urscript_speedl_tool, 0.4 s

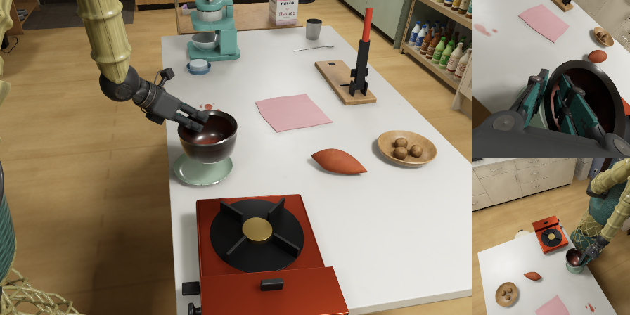R -106 559 876, 66 66 36, 58 -15 -80, 21. Camera 707, 0 62 79, 100 0 0

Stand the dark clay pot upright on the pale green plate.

speedl(in_tool([-0.080, -0.085, 0.074, 0.04, 0.02, -0.03]), a=5)
rq_move(255)
